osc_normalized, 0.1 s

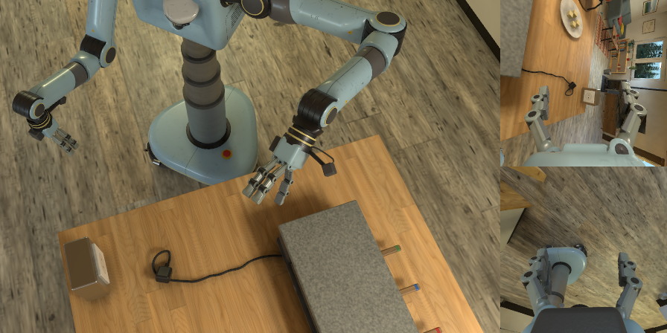R 509 -241 768, -4 0 -100, 0 -100 0, 104. L 561 500 1178, 85 -12 -51, 46 -33 83, 104. Camera 958 645 2192, -41 -19 -90, -44 90 1

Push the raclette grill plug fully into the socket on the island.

[0.000, 0.000, 0.000, 0.000, 0.000, 0.000, -1.00, -0.008, -0.049, -0.048, 0.103, -0.002, -0.070, -1.00]
